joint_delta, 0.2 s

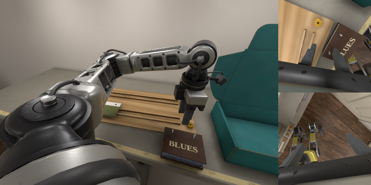R joints 18 133 17 112 -36 103 -151, 252 -315 329, 0 0 -100, 0 -100 0, 110. L joints 82 58 -69 120 -87 104 24, 374 231 103, 0 0 -100, -61 -80 0, 44. Torso joints 342. Base. Head 57 34. Camera 88 74 393, 45 69 -56, 84 -55 0

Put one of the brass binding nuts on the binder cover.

L497517501419478500488500 B500500500
